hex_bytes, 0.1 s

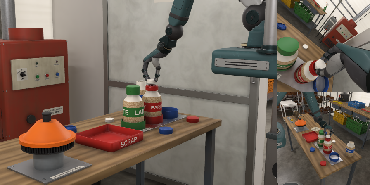R 56 224 1632, 0 100 -1, -73 1 68, 33, tips 15 21 124, 21 69 125, 4 69 125. Camera 430, 0 17 98, 100 0 0

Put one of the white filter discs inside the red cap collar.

800800800800800800CF7800800800800800800800800800
